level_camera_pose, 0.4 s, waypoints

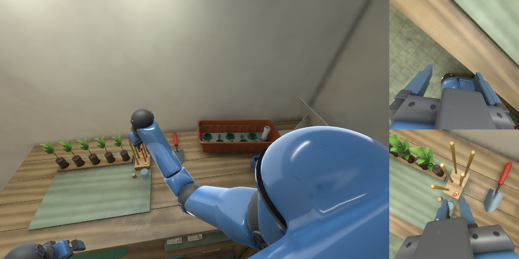R -245 578 518, -29 91 30, 72 0 69, 26. L -443 716 121, -16 97 20, 78 0 62, 94. Base. Camera 793, 0 68 73, 100 0 0
R439644380471591530572500569026 L389679280484597520578500562094 B500500500

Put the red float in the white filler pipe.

R439645380471591530572500569026
